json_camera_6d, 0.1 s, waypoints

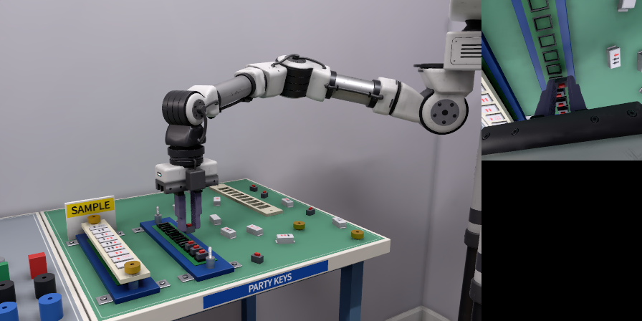R -101 122 881, 1 98 21, 83 -13 54, 19. Base. Camera 1186, -1 -98 -22
{"arm": {"position": [-0.101, 0.122, 0.881], "rotation": [-0.552, -0.172, 0.816, 0.834, -0.127, 0.537], "gripper": 0.019}, "base": [0.000, 0.000, 0.000]}

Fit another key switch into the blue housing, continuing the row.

{"arm": {"position": [-0.105, 0.128, 0.871], "rotation": [-0.517, -0.186, 0.835, 0.856, -0.122, 0.503], "gripper": 0.012}, "base": [0.000, 0.000, 0.000]}
